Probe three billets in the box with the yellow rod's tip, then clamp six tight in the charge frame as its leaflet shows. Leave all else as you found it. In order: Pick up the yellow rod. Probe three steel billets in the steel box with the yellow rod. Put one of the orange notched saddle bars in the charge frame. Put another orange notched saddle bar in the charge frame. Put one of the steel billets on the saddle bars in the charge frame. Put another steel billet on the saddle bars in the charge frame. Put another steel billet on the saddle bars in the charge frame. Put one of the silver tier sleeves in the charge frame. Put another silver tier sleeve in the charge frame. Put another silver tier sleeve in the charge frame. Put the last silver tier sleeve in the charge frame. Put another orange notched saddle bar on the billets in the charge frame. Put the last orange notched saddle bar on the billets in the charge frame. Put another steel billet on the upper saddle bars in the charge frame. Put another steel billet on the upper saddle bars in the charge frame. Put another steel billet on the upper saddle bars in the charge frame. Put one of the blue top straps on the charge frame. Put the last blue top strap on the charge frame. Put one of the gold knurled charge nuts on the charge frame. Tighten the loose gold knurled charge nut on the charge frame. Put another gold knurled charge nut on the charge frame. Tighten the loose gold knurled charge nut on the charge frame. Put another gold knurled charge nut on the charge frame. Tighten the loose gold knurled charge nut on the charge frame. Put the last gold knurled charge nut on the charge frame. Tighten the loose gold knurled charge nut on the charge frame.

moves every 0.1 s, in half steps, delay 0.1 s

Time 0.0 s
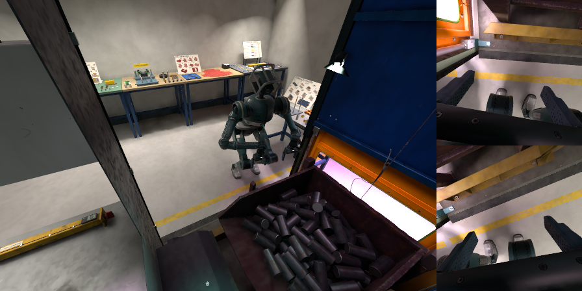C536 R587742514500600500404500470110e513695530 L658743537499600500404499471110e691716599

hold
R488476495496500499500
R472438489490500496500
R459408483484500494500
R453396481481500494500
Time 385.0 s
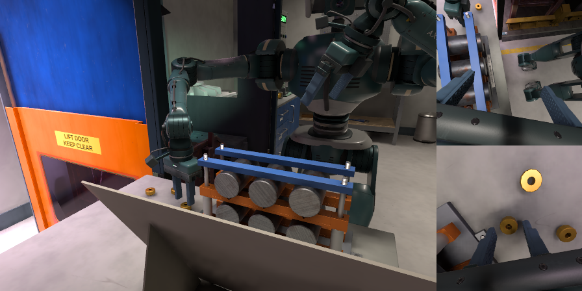C518 R474598417500600500428500569044e472512485 L558524405469587539578500563110e638518375

R500534502500500500460
R500516500500500500460
R502506500500500500462
hold
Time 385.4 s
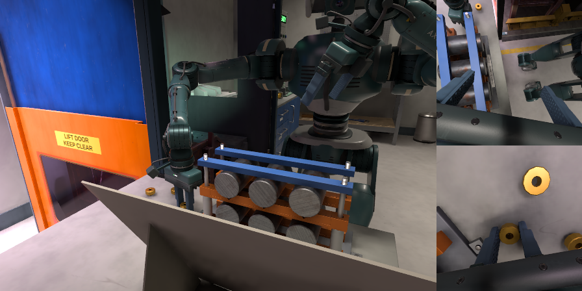C518 R474602417500600500428500569031e472514484 L558524405469587539578500563110e638518375

hold
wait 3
R500480500 L518502489500492500500
R502452500 L536504481500484502500
R506416492498506500500 L547506474500480502500
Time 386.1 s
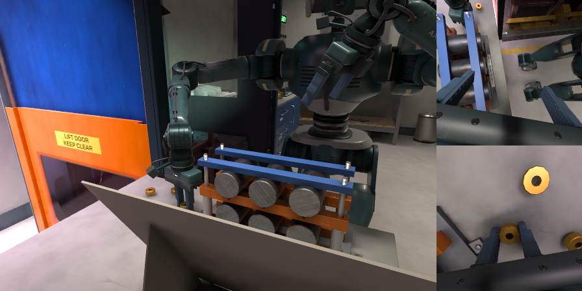C518 R474600417500600500428500569031e472512485 L560525403467587538575500566110e643519375

R511392485500510500500 L549506474500478502500
R515378478500514500500e500444502 L549506474502478501500
R519372475500518500500e504442493 L551506471502478501500
R524370471502520500500e509446485 L553506471500478502500
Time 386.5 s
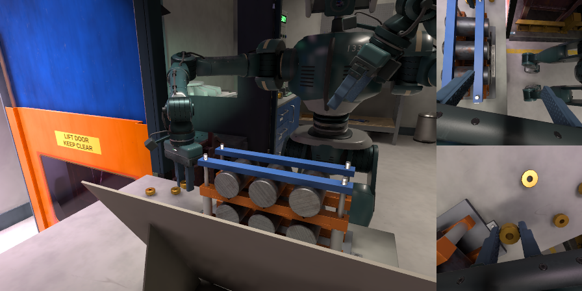C518 R476580414500600499433500574031e471505487 L569526399461586533565500576110e653521376

R527374467502524500500e514448474 L551506471500478502500
R536388454500534500500e521450460 L551508471502478501500
R548408443500542500500 L551506471502478501500
R551452440500542500500 L551506473500478502500
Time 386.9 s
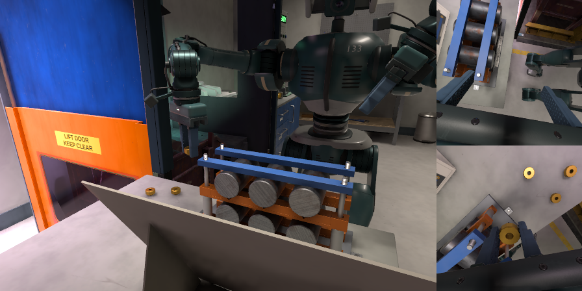C518 R484551406500600500452500588031e476491479 L582527391454585526550500587110e672522380

R547492447500538500500 L551506473500478502500
R527508469500524500500 L551506471500478502500
L551506471500478502500
L549506474502478501500
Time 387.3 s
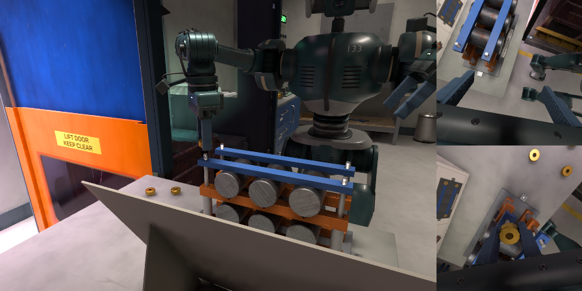C518 R492548397500600500473500596031e480490471 L593528385448584518535501594110e687521387

L547506474502480501500
R500500500 L540506478500484500500
L531504482500488500500
L516502490500492500500
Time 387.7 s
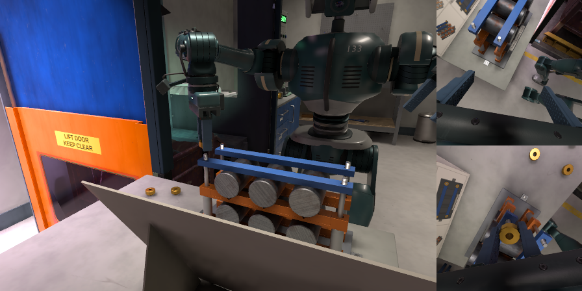C518 R492548397500600500473500596031e479491471 L601530381446583513523500597110e695519393

hold
hold
hold
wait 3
L498500499
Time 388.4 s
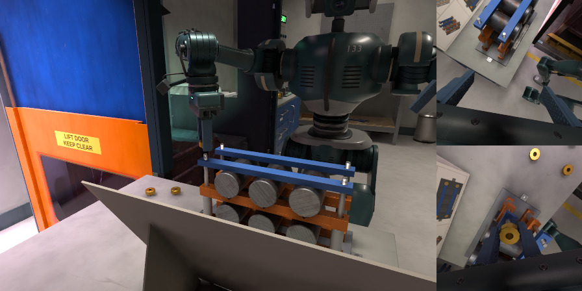C518 R492548397500600500472500596031e479491471 L603530379445583511519500598110e698518395

hold
L500500500
hold
R500502500
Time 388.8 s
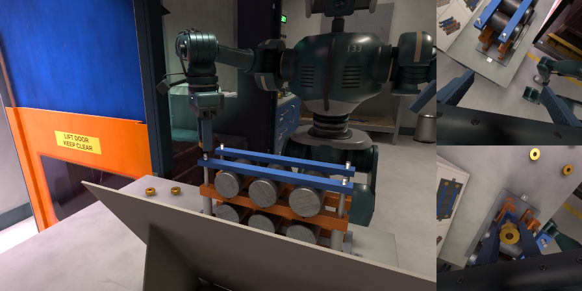C518 R492548397500600500472500596031e479491471 L603530379445583511519500598110e697518394

R498508499
R495516497
R495516497
R498514499
